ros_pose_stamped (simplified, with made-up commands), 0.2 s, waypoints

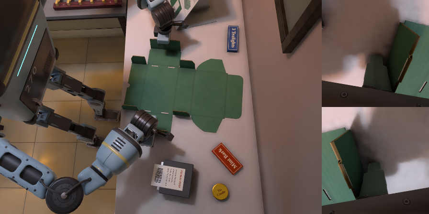R 502 -124 14, 0 -1 -100, 4 -100 1, 0. L 482 302 14, -1 0 -100, 5 -100 0, 0. Base. Camera 660 -291 1005, -14 28 -95, 98 19 -9
right_pose: {position: {x: 0.5019, y: -0.1245, z: 0.0139}, orientation: {x: 1.000, y: 0.021, z: -0.001, w: 0.007}}
right_gripper: {position: 0.0000}
left_pose: {position: {x: 0.4822, y: 0.3024, z: 0.0137}, orientation: {x: -1.000, y: -0.024, z: 0.006, w: 0.001}}
left_gripper: {position: 0.0000}
base: {forward: 0.0000, left: 0.0000, turn_left: 0.000}

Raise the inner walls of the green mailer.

right_pose: {position: {x: 0.5011, y: -0.1128, z: 0.0109}, orientation: {x: 1.000, y: 0.021, z: 0.000, w: 0.006}}
right_gripper: {position: 0.0002}
left_pose: {position: {x: 0.4820, y: 0.2910, z: 0.0107}, orientation: {x: -1.000, y: -0.024, z: 0.005, w: 0.001}}
